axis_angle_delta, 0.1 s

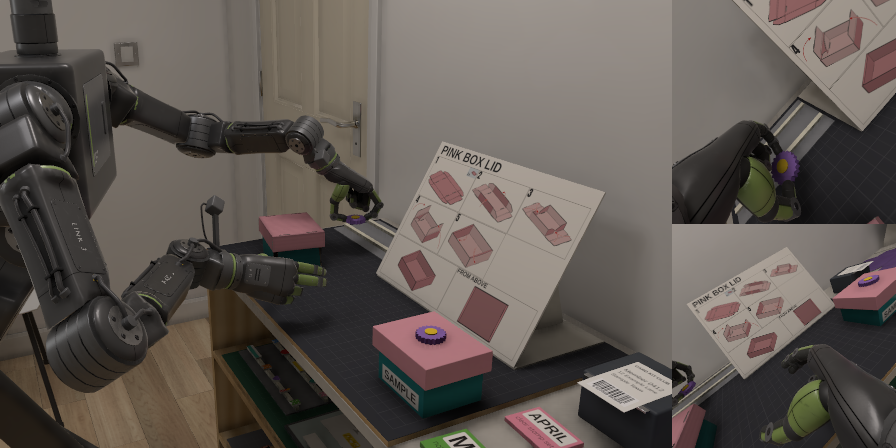R 418 -36 887, 46 78 -42, 86 -51 0, 82, tips 15 -2 125, 23 96 125, 6 95 125, -10 41 66, -21 39 60. L 574 232 885, 1 1 -100, -100 -4 -1, 23, tips 16 -20 107, 17 -72 108, 6 -45 63, -10 -42 56, -22 -42 51. Base. Camera 326 -1167 1362, 14 94 -32, 99 -15 0

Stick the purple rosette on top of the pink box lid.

right position: 0.0 0.0 0.0; gripper: 8.2; thumb: 0.0 0.0 0.0; index: 0.0 0.0 0.0; middle: 0.0 0.0 0.0; ring: 0.0 0.0 0.0; little: 0.1 0.0 0.0
left position: -5.5 -0.3 1.6; rotation: -0.36 0.67 -0.65 1.1; gripper: 0.8; thumb: 0.0 -0.4 -0.1; index: 0.0 0.4 -0.1; middle: 0.0 0.0 0.0; ring: 0.0 -0.2 -0.1; little: 0.0 0.0 0.0
base: 0.0 0.0 0.0
